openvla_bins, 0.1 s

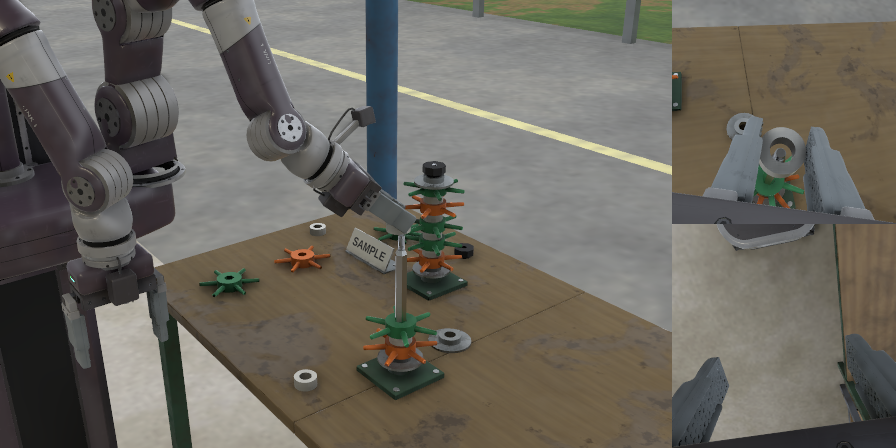R -278 153 1036, 2 91 40, 82 -25 52, 94. L 91 -12 1155, 76 48 44, 27 38 -88, 35. Base. Camera 731, -2 -91 -40

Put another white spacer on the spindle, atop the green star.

128 128 128 128 128 128 255 129 132 130 128 128 128 68 128 128 128
